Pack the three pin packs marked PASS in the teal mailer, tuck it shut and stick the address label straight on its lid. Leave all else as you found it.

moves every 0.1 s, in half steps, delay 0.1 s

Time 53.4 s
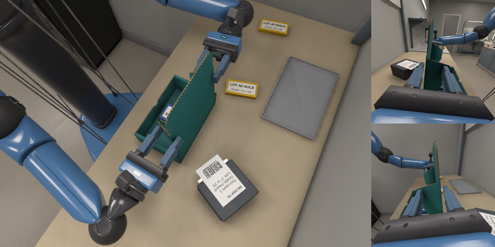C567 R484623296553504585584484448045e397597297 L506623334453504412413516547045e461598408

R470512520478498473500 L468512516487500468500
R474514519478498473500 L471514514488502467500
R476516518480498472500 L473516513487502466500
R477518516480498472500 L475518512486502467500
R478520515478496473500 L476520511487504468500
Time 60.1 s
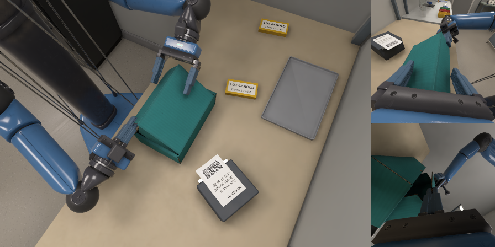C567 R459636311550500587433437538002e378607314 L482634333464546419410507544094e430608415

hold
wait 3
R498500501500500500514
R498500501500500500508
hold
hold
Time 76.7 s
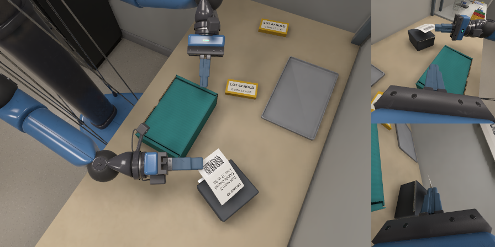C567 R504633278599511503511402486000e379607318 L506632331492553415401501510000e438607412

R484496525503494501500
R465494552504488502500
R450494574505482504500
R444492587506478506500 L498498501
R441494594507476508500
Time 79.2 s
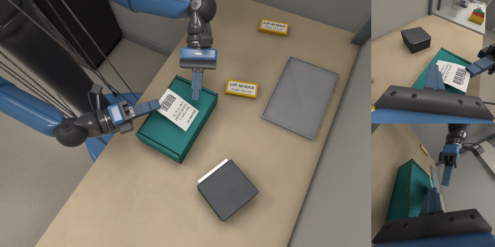C567 R474637322589520541529406482000e352608333 L500634323490553416401500511000e436607411

R502498499
hold
R500498500
hold
hold
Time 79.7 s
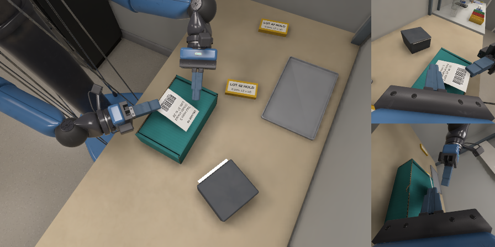C567 R474637322589520541529406482000e352608333 L500634323490553416401500511000e436607411

R498508501 L491510484
R498518501 L482522469
R498522501 L478526466
R496522500 L481528471
R497522502 L484528477
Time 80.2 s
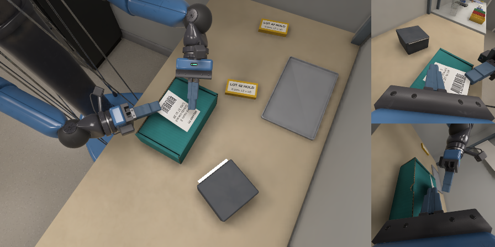C567 R474641322589520541529406482000e353608333 L497638317490553416401500511000e435607410

R497520502 L486528480
R498512501 L493524488
L497520495
L499518498
R500500500500498500514 L500516500
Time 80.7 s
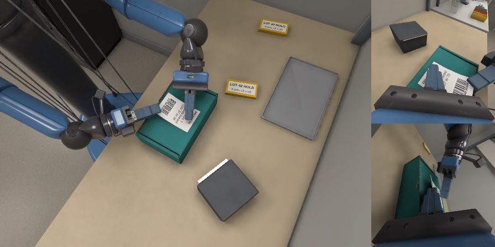C567 R473644322589520541529406482000e353608333 L495645313490553416401500511000e435607409

R500500500500498500508 L498510501
hold
hold
hold
hold
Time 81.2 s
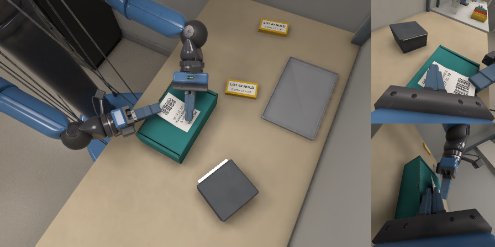C567 R473644323589520541529406482006e353608333 L495646313491552415401500511000e435607409

hold
hold
R488496495
R477494488
R471494486
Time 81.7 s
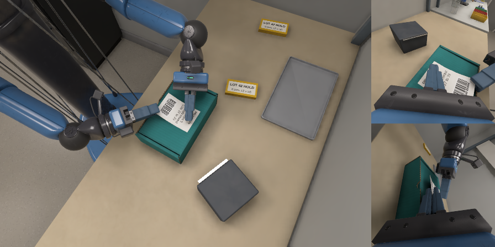C567 R471644322589520542529406482006e353608333 L495646313491552415401500511000e435607409

R475494489 L498510501
R486496492
hold
hold
hold
hold
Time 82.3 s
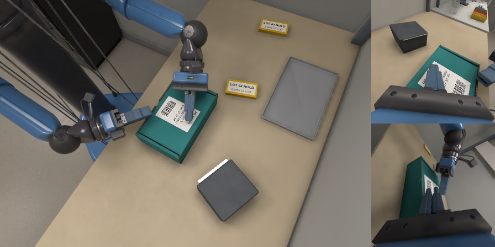C567 R467643320589520542529406482006e350608336 L495646313491552415401500511000e435607409

hold
R502502499
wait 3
R477490504500500500540 L495502503
R452478509500500500540 L488494507
R433472513500500500540 L465492520
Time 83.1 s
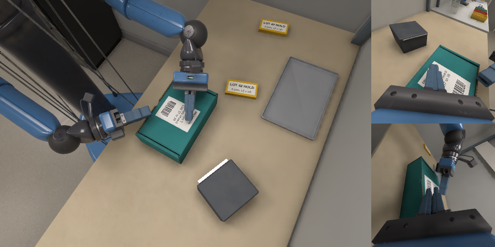C567 R465642320589520542529406482006e349607337 L494646313491552415401500511000e435607409

R426468515500500500540 L449494531
R430470515500500500534 L458506526
R443476514 L482514513
R471486505 L497512502500502500500
R495496499 L502504499
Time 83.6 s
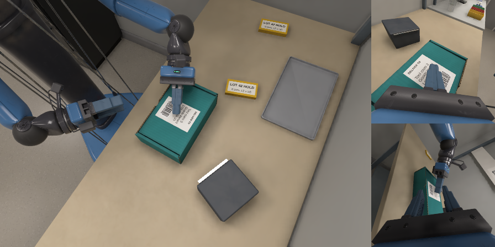C567 R447634323589520541530406482046e338602351 L485646319491553416401500511000e427609414

R503502498 L500498500
L491492505
L467490519
L447496532
L458506526
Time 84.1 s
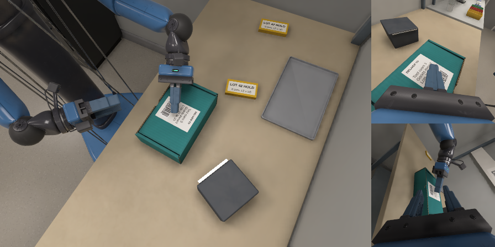C567 R447634323589520542530406482050e338602352 L483645320490553416401500512000e424609417

L481514511
L496512500
hold
L502506499
hold
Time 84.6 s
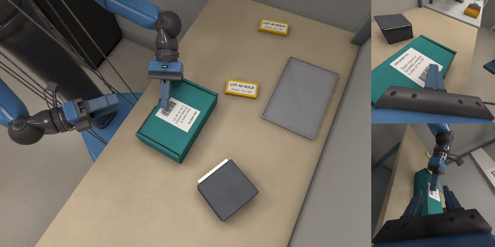C567 R446634324589520542530406482050e338601352 L477647324490552415401500512000e419609420

hold
hold
hold
L500484500503500501540
L499462503503500501540
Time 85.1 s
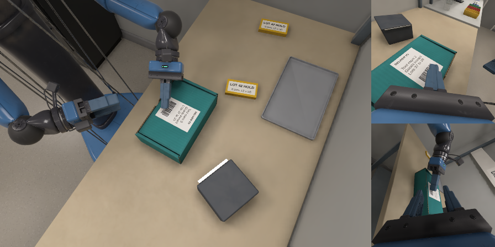C567 R446634324589520542530406482050e338602352 L477647324490552415401500512000e419609420

L501442511500500500540
L500434521500500500540
L499432526500500500539
L496436530
L498444529
